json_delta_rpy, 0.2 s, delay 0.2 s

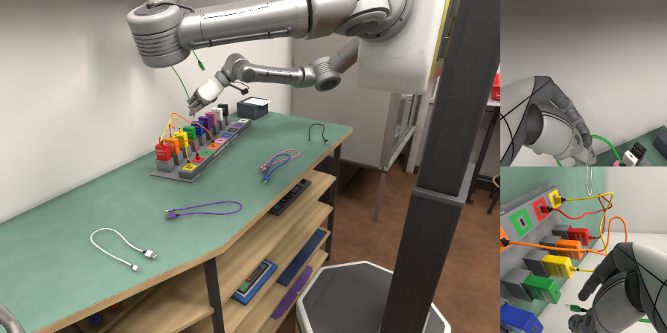R 723 111 984, 75 9 -66, -18 98 -7, 11, tips 15 31 134, 17 70 135, 7 47 80, -11 43 71. L 738 128 1246, -6 -57 -82, -99 11 0, 0, tips 19 -47 124, 19 -58 125, 7 -48 67, -11 -47 60. Base. Camera -154 916 1373, 54 -69 -48, -80 -59 -4

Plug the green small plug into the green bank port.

{"right": {"position": {"x": 0.6, "y": 0.3, "z": -0.5}, "rotation": {"roll": -0.1, "pitch": 0.2, "yaw": 0.0}}}
